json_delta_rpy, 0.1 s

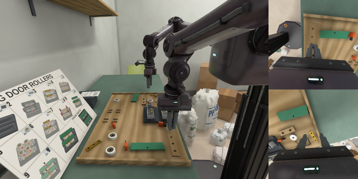R 425 -268 904, 0 0 -100, -26 -97 0, 45. L 359 184 906, 1 0 -100, 100 0 1, 6. Base. Camera 459 624 1221, 7 -93 -36, -100 -6 -4

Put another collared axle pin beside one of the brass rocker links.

{"left": {"position": {"x": 6.8, "y": -21.6, "z": 0.3}, "grip": 0.00}}
